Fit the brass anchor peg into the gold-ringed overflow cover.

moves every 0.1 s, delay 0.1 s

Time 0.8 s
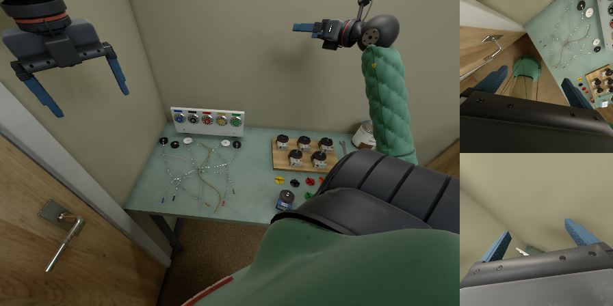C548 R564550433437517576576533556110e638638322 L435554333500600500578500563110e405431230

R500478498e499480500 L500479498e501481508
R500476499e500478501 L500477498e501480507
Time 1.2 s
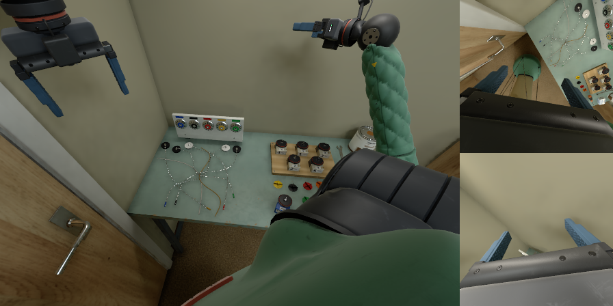C548 R564550433437517576576533556110e638638322 L435554333500600500578500563110e405431230

R500477498e499479501 L500477498e501480508
R500476498e500478501 L500477498e500481507
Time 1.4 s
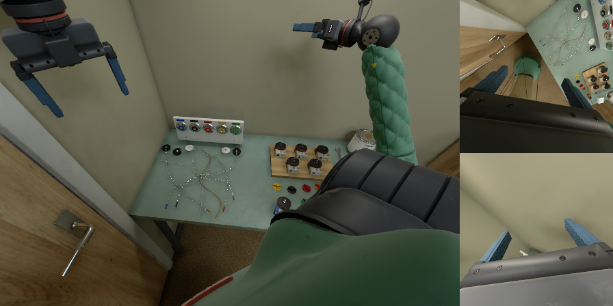C548 R564550433437517576576533556110e638637322 L435554333500600500578500563110e405429230

R500477498e500478501 L500478498e500481507
R500477498e500478501 L499478498e501480508
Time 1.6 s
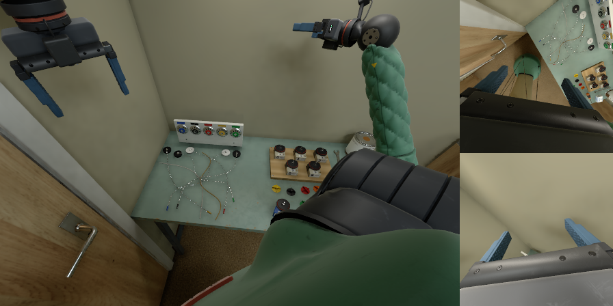C548 R564550433437517576576533556110e638638322 L435554333500600500578500563110e405430230

R500477498e499479501 L499477498e501480508
R500476498e500478501 L500477498e500480508
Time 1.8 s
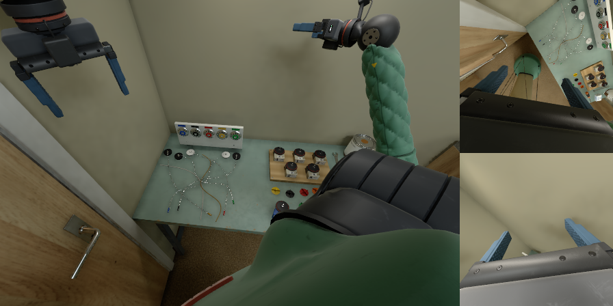C548 R564550433437517576576533556110e638638322 L435554332500600500578500563110e405431230

R499477498e500479501 L500478498e500481508
R499476498e500478501 L500477498e501481508
